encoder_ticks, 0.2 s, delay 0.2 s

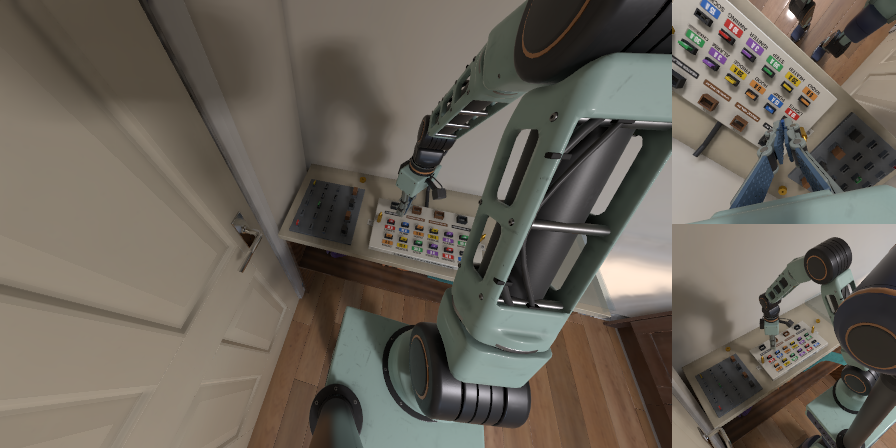R joints -11 26 -2 117 3 37 -48, 453 71 123, 0 1 -100, -82 57 0, 3. Torso joints 439. Base. Camera -14 155 701, 52 15 -84, 28 -96 0
1921,2346,2021,3377,2078,2467,1497,3,439,0,0,2048

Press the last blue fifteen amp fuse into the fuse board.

2139,2314,2039,3435,2052,2443,1081,0,440,0,0,2048
